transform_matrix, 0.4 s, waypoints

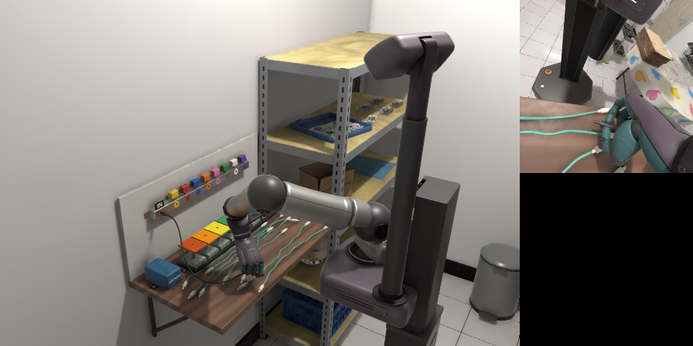R 421 88 900, 14 -12 -98, -89 43 -18, 0, tips 18 37 105, 19 58 107, 7 45 62, -10 44 55, -22 42 50. Base. Camera -328 1153 1854, 51 -76 -41, -83 -56 0
matrix: -0.440 -0.886 0.145 0.421 -0.897 0.426 -0.120 0.088 0.045 -0.183 -0.982 0.900; gripper: 0.000; thumb: 0.018 0.037 0.105; index: 0.019 0.058 0.107; middle: 0.007 0.045 0.062; ring: -0.010 0.044 0.055; little: -0.022 0.042 0.050
base: 0.000 0.000 0.000

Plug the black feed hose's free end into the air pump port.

matrix: -0.471 -0.778 0.417 0.472 -0.757 0.599 0.263 0.141 -0.454 -0.192 -0.870 0.936; thumb: 0.019 0.043 0.102; index: 0.020 0.053 0.104; ring: -0.010 0.043 0.056; little: -0.021 0.041 0.051
